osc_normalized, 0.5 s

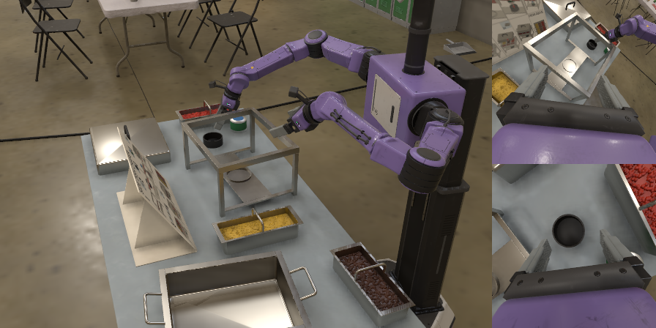R 611 -513 101, 43 -9 -90, -19 -98 1, 94. L 469 22 342, 47 -69 -55, -72 -66 21, 94. Base. Camera 833 1437 1092, -14 -84 -52, -98 18 -2

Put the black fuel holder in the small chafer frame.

[0.041, 0.016, -0.099, 0.000, 0.002, -0.004, -1.00, 0.000, 0.000, 0.000, 0.000, 0.000, 0.000, -1.00, 0.000, 0.000, 0.000]
